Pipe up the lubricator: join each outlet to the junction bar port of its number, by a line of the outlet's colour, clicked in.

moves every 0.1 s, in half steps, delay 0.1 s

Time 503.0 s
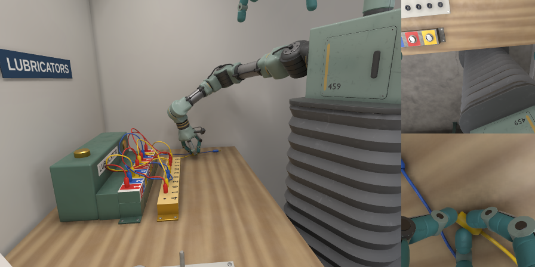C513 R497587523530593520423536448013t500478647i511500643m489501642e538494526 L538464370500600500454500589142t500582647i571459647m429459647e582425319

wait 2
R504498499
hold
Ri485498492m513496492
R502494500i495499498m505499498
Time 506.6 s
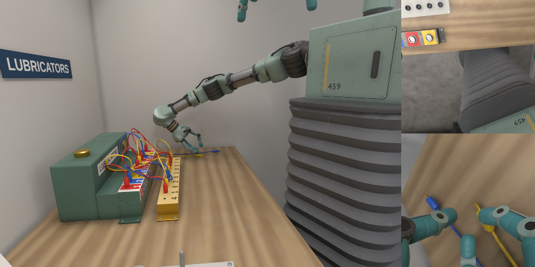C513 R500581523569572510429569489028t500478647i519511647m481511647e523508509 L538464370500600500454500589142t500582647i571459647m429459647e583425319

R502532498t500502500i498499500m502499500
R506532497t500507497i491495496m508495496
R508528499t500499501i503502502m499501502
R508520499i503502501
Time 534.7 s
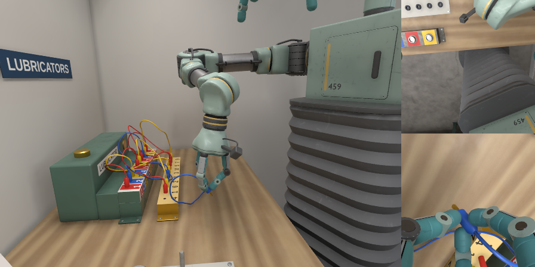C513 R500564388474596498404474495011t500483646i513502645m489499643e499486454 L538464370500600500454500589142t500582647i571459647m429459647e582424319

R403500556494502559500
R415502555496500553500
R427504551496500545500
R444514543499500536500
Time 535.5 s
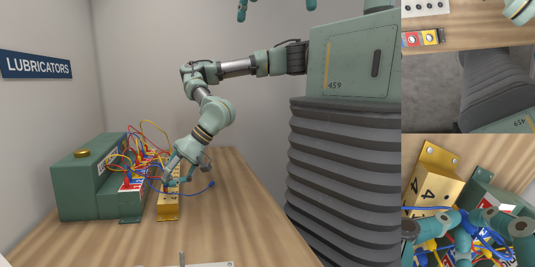C513 R477568403435576496424435497011t500483646i513502645m489499643e501494467 L538464370500600500454500589142t500582647i571459647m429459647e582424319

hold
hold
hold
hold
hold
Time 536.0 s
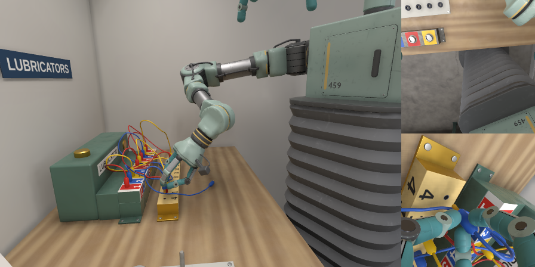C513 R477569403434575496425433497011t500483646i513502645m489499643e502496468 L538464370500600500454500589142t500582647i571459647m429459647e582424319

R508508497502500502500
R509520495505500503500
R508524497
R500518500
R496510503
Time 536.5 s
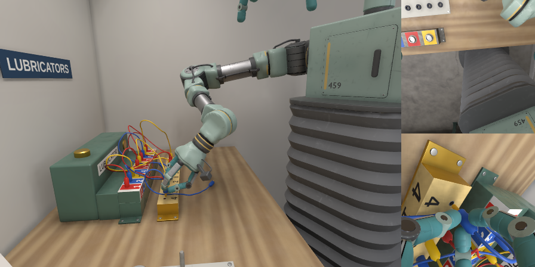C513 R477573403433574497426433496011t500483646i513502645m489499643e502499466 L538464370500600500454500589142t500582647i571459647m429459647e582424319

R498508502
R500506502
R502504502
R504502499
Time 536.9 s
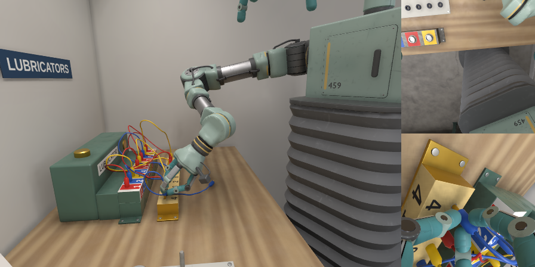C513 R476574404433574497426433496011t500483646i513502645m489499643e502500466 L538464370500600500454500589142t500582647i571459647m429459647e582424319

hold
hold
hold
R502502500
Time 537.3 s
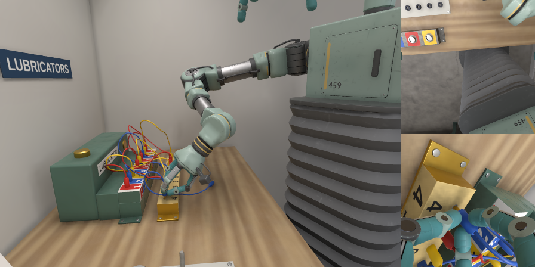C513 R476575404432574497426432496011t500483646i513502645m489499643e502500466 L538464370500600500454500589142t500582647i571459647m429459647e582424319

R504504499
R504508501e499502492
R506510501
R504512501
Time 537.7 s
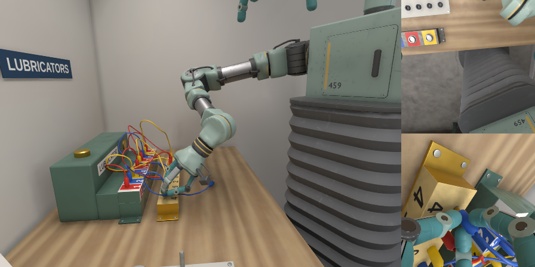C513 R476575404432573497427432496011t500484646i513503645m489500643e502500466 L538464370500600500454500589142t500582647i571459647m429459647e582425319

R504512501
hold
Rt500498501
hold
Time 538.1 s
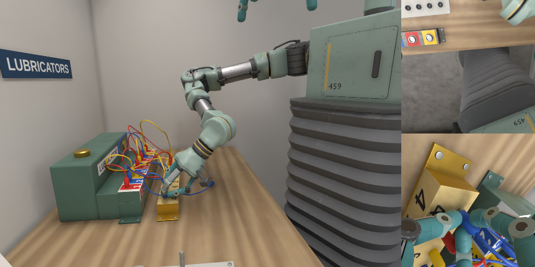C513 R476576404432573497427432496011t500484646i513503645m489500643e502501465 L538464370500600500454500589142t500582647i571459647m429459647e582425319

Rt500497502
Rt500499501
Ri486495492m511497494
R502500500501500494500t500501499i495498498m504500498
R502496500502500488500t500500499i501500500m499500500
R500494500502502473500t500498499i502501500m499501500
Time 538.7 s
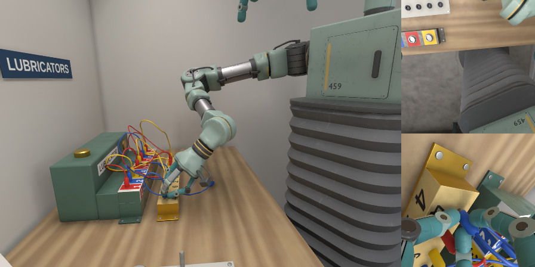C513 R477576404433574497426433496013t500482647i513503645m488500643e502500466 L538464370500600500454500589142t500582647i571459647m429459647e582425319

R498492500503502463500i502501500m498501500
R496488499503502451500t500498500m499501500
R494486499504500445500
R492482499505500439500
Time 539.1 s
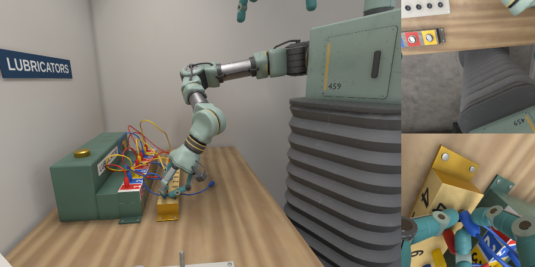C513 R476576404448585499415448496017t500480647i515504645m487501643e501496467 L538464370500600500454500589142t500582647i571459647m429459647e582425319

R492480497505500437500m499502500
R490478497505500437500
R491476495504500441500m499502501
R495480497502500457500i501502500m498503502
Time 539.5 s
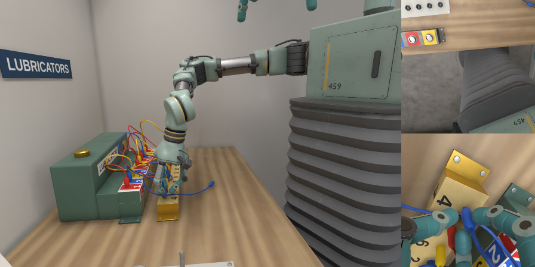C513 R475574404481598501402481495018t500479647i516504645m487501642e501490467 L538464370500600500454500589142t500582647i571459647m429459647e582425319

Ri501503500m497506503
R504494499499500492500t500501500i501504501m497506503
hold
Ri501503501m498503501
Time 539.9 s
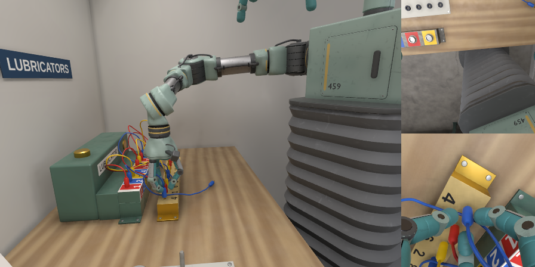C513 R475572403500600501400500495021t500480647i516508646m484508646e500489465 L538464370500600500454500589142t500582647i571459647m429459647e582425319

hold
Rt500505500i496499500m504499500
Rm504499500
Rt500505500i496498500m504498500
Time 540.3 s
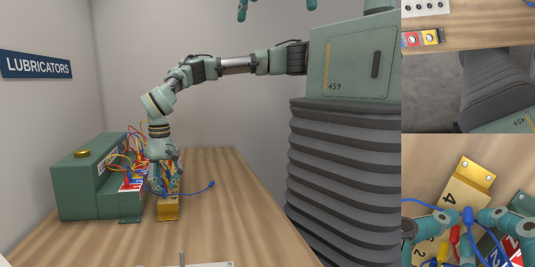C513 R475572403500600500400500496022t500481647i516509647m484509646e500489465 L538464370500600500454500589142t500582647i571459647m429459647e582425319

Rt500505500i496497500m504498500
Rt500505500i496497500
Rt500505500i496497500m504498500
Rt500505500i495498500m504498500
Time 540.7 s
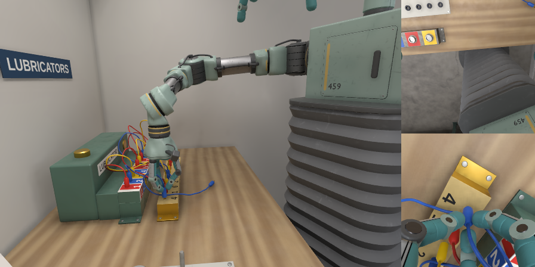C513 R475572403500600500400500495008t500489647i511506647m489507646e500489465 L538464370500600500454500589142t500582647i571459647m429459647e582425319

Rt500501500i495498500m504498500
Rt500502499i498499499m501499499
R502498500t500506496i493495495m507496495
Rt500508496i492495494m508495495
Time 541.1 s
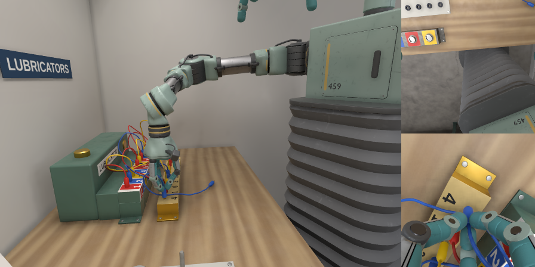C513 R475572403500600500400500495005t500490647i509505647m490506647e500489465 L538464370500600500454500589142t500582647i571459647m429459647e582425319

Ri492495495
Ri492496496
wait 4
R504500499
R506502499
R506508499
R506516499
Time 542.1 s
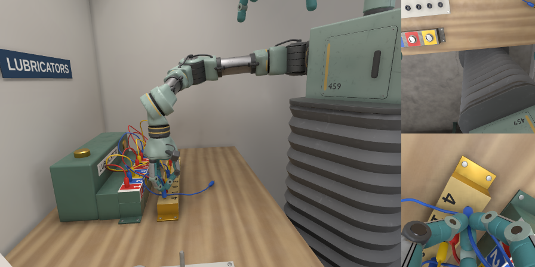C513 R475572403500600500400500496003t500492646i508505647m491505646e500489465 L538464370500600500454500589142t500582647i571459647m429459647e582425319

R504524499
R504530499
R504534501
R505538503
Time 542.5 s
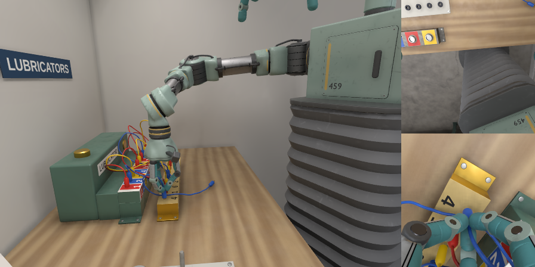C513 R475573403499600500400499495003t500492646i508505646m491506646e500491464 L538464370500600500454500589142t500582647i571459647m429459647e582425319

hold
R503526504
R503516504
R503504504
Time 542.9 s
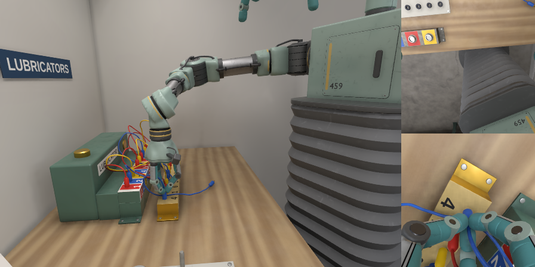C513 R475574403499600500400499495003t500492646i508504646m491505645e500491464 L538464370500600500454500589142t500582647i571459647m429459647e582425319

R503496504
R502492502
R504492501
hold
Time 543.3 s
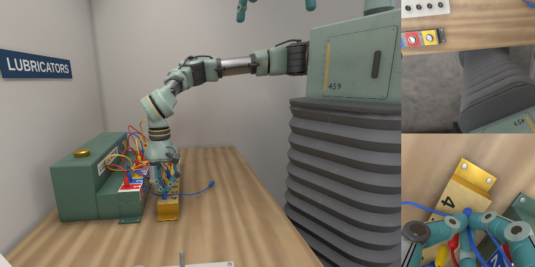C513 R475574403500600500400500495003t500491647i508504646m491505646e500491464 L537464370500600500454500589142t500582647i571459647m429459647e582425319

R504494501t500507497
hold
hold
hold
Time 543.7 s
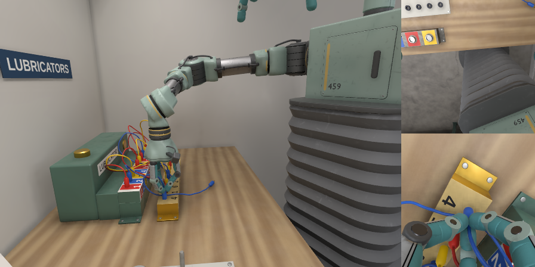C513 R475574403500600500400500495003t500492647i508505647m491505646e500490464 L538464370500600500454500589142t500582647i571459647m429459647e582425319

hold
R502494502
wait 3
Rt500506497i493496496
Rt500500498i498499497m502499498
Rt500492500i506503500m495503500
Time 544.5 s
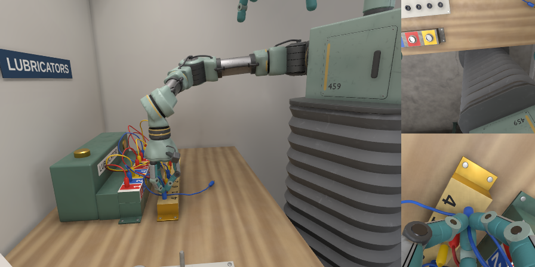C513 R475574403500600500400500495002t500492647i508504647m491505646e500490465 L538464370500600500454500589142t500582647i571459647m429459647e582425319

Rt500487500i510506500m490506500
Rt500488501i511507501m490506501
Ri507504501m493504501
hold
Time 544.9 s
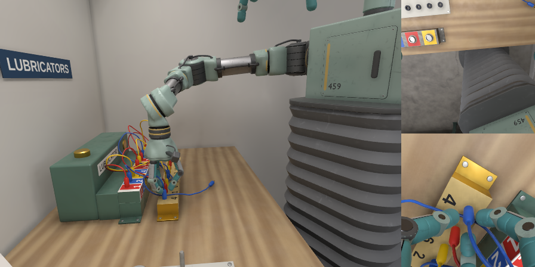C513 R475573404500600500400500496024t500479647i517510646m483510646e500490465 L538464370500600500454500589142t500582647i571459647m429459647e582425319

hold
R504496499
hold
R506490499
R508474501
R514456502502496498500
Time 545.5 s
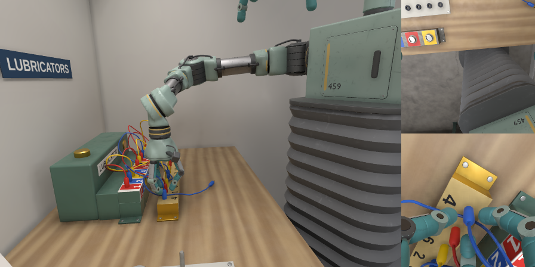C513 R475573403500600500400500496027t500478647i519511647m481511646e500490465 L538464370500600500454500589142t500582647i571459647m429459647e582425319

R531442506503486490500
R548438507503474479500
R564444511506464471500
R572454512507458467500
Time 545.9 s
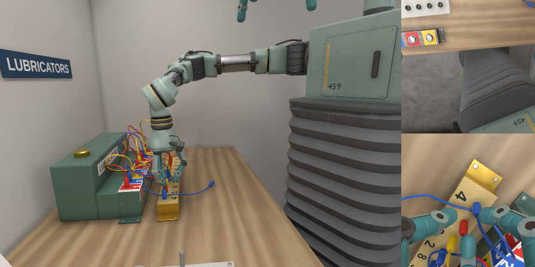C513 R479565404505600501401505489028t500478647i519511647m481511647e500485466 L538464370500600500454500589142t500582647i571459647m429459647e582425319

R577466513511454464500
R577476517513452464500
R572486524517452465500
R563494531519454467500
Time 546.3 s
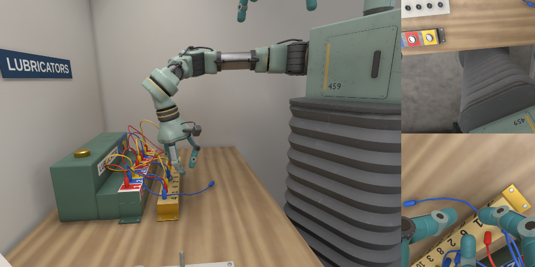C513 R492559406523597510410525465028t500478647i519511647m481511647e500482465 L538464370500600500454500589142t500582647i571459647m429459647e582425319

R550508541522454469500
R536520551522454469500
R522534555526454470500
R512542557528456470500
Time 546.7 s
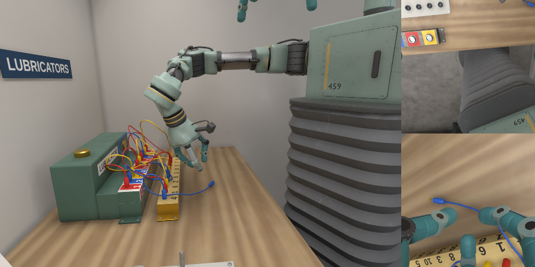C513 R502560414537588531432548445028t500478647i519511647m481511647e500485459 L538464370500600500454500589142t500582647i571459647m429459647e582425319

R508548555531458473500
R508550553531460475500
R513552547529464480500
R514552538526470484500
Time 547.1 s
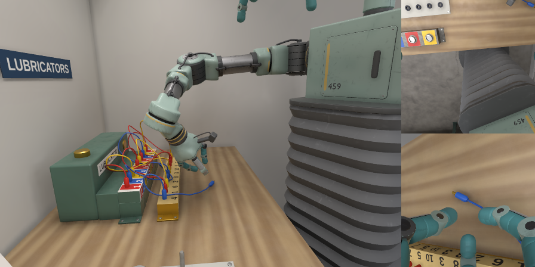C513 R503567423541576551453566441028t500478647i519511647m481511647e500490452 L538464370500600500454500589142t500582647i571459647m429459647e582425319

R516548530519478489500
R514542524513486494500
R510526517
hold
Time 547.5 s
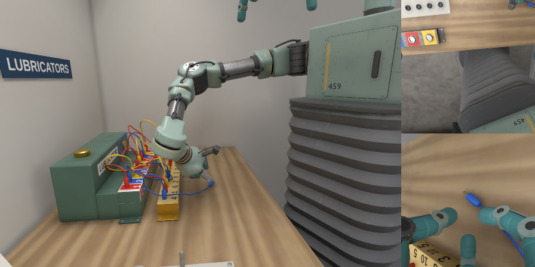C513 R505576430538565566468576444028t500478647i519511647m481511647e501497446 L538464370500600500454500589142t500582647i571459647m429459647e582425319

R504500501
hold
hold
hold
R504498501t500501500i499500500m501499500
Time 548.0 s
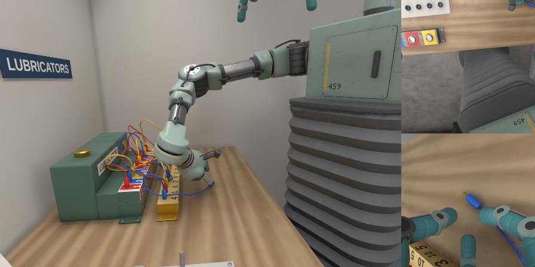C513 R506577431537564567469577444028t500478647i519511647m481511647e501499446 L538464370500600500454500589142t500582647i571459647m429459647e582425319

R510504513500498500500t500503499i495498498m504498498
R518512528500496500500t500510496i487493494m513493494
R526524543500494500500t500504499i495497498m504497498
R527534549498492500500t500508497i490494495m510494496
R524540543t500495502i506504503m494503503
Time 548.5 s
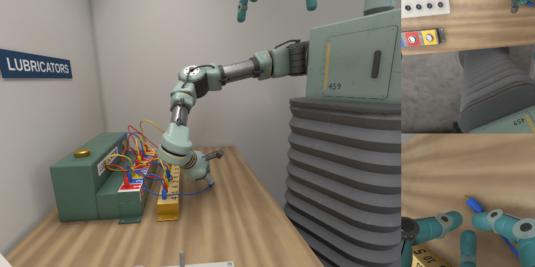C513 R508580435536564568470577444011t500485645i511506643m489507643e501501451 L538464370500600500454500589142t500582647i571459647m429459647e582425319

R519542532t500495502
R513536518m493504504
R507528509i504502502
hold
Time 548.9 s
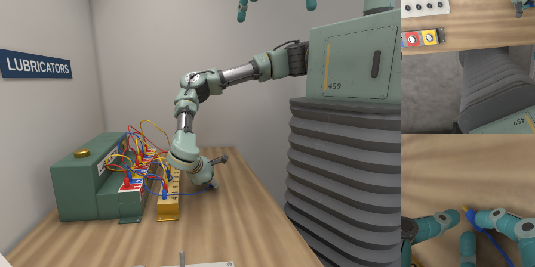C513 R511588441534564568471577442021t500481646i516510646m484509646e502506454 L538464370500600500454500589142t500582647i571459647m429459647e582425319

R504504499
hold
Rm499503500
Ri501503501
Rt500502500i490495499m510496500
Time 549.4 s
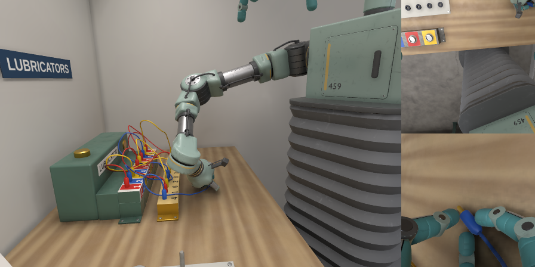C513 R511589441534564568471577442021t500481646i516508646m483508646e502507454 L538464370500600500454500589142t500582647i571459647m429459647e582425319

Ri483491491m517492493
Ri484492491m515493493
Ri487496492m513496492
Ri488500495m512500494
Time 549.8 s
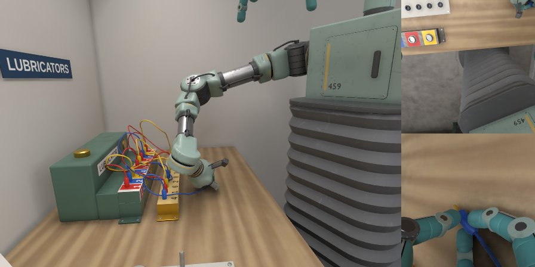C513 R511589441534564568471577442012t500482646i511501644m487502645e502507454 L538464370500600500454500589142t500582647i571459647m429459647e582425319

hold
hold
Ri489500495m513499494
Rm513498494
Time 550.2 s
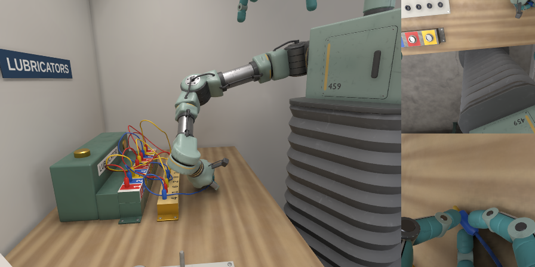C513 R511589441534564568471577442012t500482646i511502644m487504645e502507454 L538464370500600500454500589142t500582647i571459647m429459647e582425319

hold
hold
Ri482493488m519493488
Ri481493488m520493488
hold
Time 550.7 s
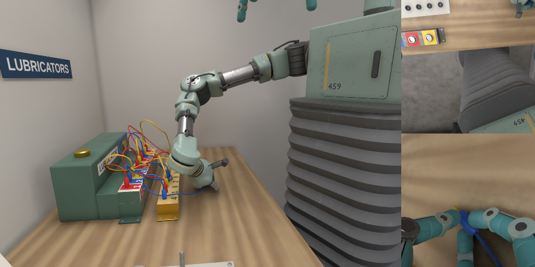C513 R511589441534564568471577442012t500482646i511502644m487503645e502507454 L538464370500600500454500589142t500582647i571459647m429459647e582425319

Ri482497490m519496490
Rt500502500i482498490m519497490
Rt500503500
Rt500504500
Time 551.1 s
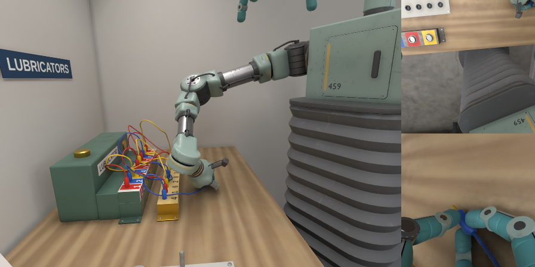C513 R511589441534564568471577442012t500482647i511499643m487501644e502507454 L538464370500600500454500589142t500582647i571459647m429459647e582425319

hold
hold
hold
R502490500
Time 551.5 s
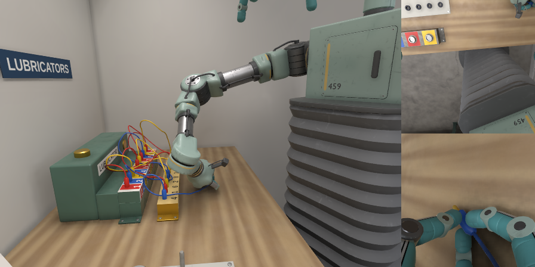C513 R511589441534564568471577442011t500484647i511500643m487501644e502507454 L538464370500600500454500589142t500582647i571459647m429459647e582425319

R502480500
R502466500
R504454499
R504446499
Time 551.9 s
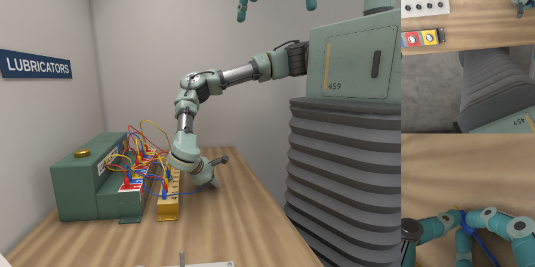C513 R511585441534564568471576442011t500484648i511500643m487501644e502503455 L538464370500600500454500589142t500582647i571459647m429459647e582425319

R504444499
R502458500
hold
hold
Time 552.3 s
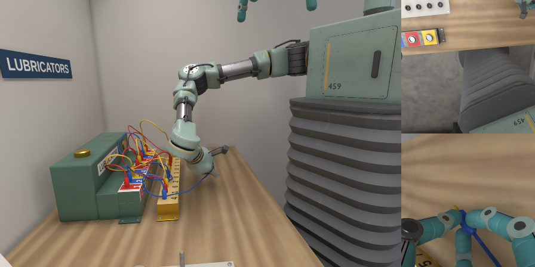C513 R511578441534565568471576442011t500484648i511500643m487501644e500497456 L538464370500600500454500589142t500582647i571459647m429459647e582425319

hold
hold
hold
R504498499
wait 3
R493476497e498490498
R483452494498500500500e496472503
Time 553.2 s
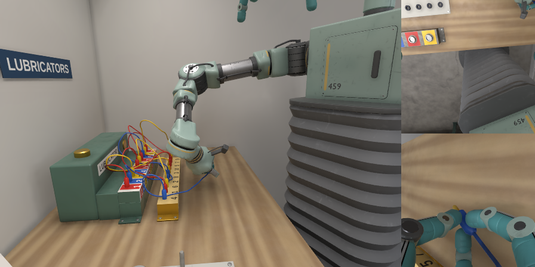C513 R511578441534564568471577442011t500484647i511500643m487501644e501497456 L538464370500600500454500589142t500582647i571459647m429459647e582425319

R467418493489502506500e494444527
R456392492477506511500
R447372494464510519500
R443360494455512525500
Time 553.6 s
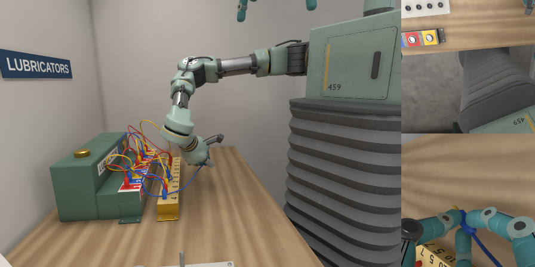C513 R505565440533571563467571437011t500484647i511500643m487501644e500485464 L538464370500600500454500589142t500582647i571459647m429459647e583425320

R436358493448514530500t500499499
R432368492446514532500t500498498
R424382491446514532500t500498497
R417396488446514534500
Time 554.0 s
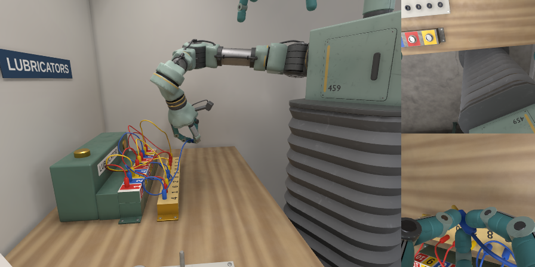C513 R495545438524589540453546425012t500482647i511500643m487501644e504474479 L538464370500600500454500589142t500582647i571459647m429459647e583425320

R409412487447516536500t500501499
R401428486449516538500t500501501
R393448487449516538500
R387468486449514540500
